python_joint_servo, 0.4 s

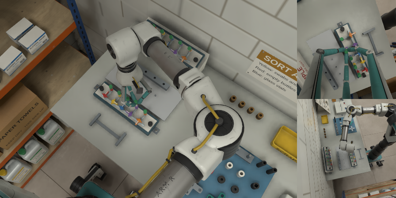R joints 92 18 -103 85 -86 89 126, 478 -14 88, -11 -18 -98, -50 86 -10, 8, tips 0 -11 198, 8 5 199, -10 5 199. Torso joints 476. Base. Camera 191 -249 1006, 32 20 -92, 54 -84 0
arm.servo_j([1.602, 0.314, -1.806, 1.478, -1.499, 1.560, 2.206])
arm.gripper.move(0.008)
arm.move_thumb(0.000, -0.011, 0.198)
arm.move_index(0.008, 0.005, 0.199)
arm.move_middle(-0.010, 0.005, 0.199)
torso.move(0.476)
base.move(0.000, 0.000, 0.000)

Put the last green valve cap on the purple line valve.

arm.servo_j([1.567, 0.341, -1.809, 1.504, -1.533, 1.508, 2.210])
arm.gripper.move(0.000)
arm.move_thumb(0.000, -0.004, 0.196)
arm.move_index(-0.003, -0.002, 0.194)
arm.move_middle(0.003, -0.002, 0.194)
torso.move(0.486)
